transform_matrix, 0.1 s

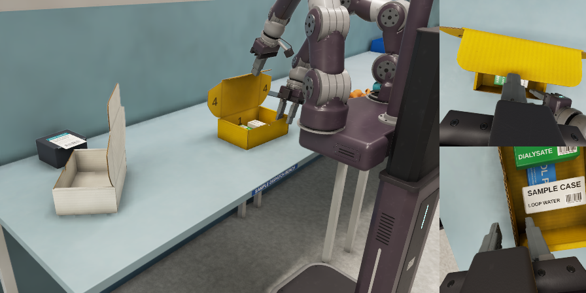R 388 -74 73, 0 34 -94, 100 3 1, 40. L 463 26 261, 39 1 -92, 2 -100 0, 0. Base. Camera -487 1075 601, 67 -62 -42, -67 -74 3
right matrix: -0.026 1.000 -0.002 0.388 0.939 0.025 0.343 -0.074 0.343 0.007 -0.939 0.073; gripper: 0.040
left matrix: 0.919 0.017 0.395 0.463 0.014 -1.000 0.010 0.026 0.395 -0.003 -0.919 0.261; gripper: 0.000
base: 0.000 0.000 0.000

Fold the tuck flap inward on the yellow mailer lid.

right matrix: -0.035 0.999 0.024 0.391 0.946 0.026 0.323 -0.087 0.323 0.034 -0.946 0.108
left matrix: 0.899 -0.217 0.380 0.461 -0.218 -0.975 -0.043 0.056 0.380 -0.044 -0.924 0.277
